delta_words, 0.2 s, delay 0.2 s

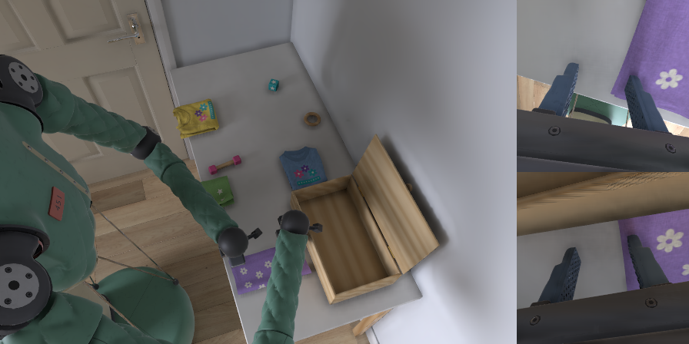R 89 1352 537, -6 98 20, 30 20 -93, 52. L -91 1353 482, -5 98 19, 29 20 -93, 52. Base. Camera 2155, -1 86 51, 100 1 0

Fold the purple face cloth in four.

R left 1 away 4 L left 1 away 4 tipaway 0 B500500500
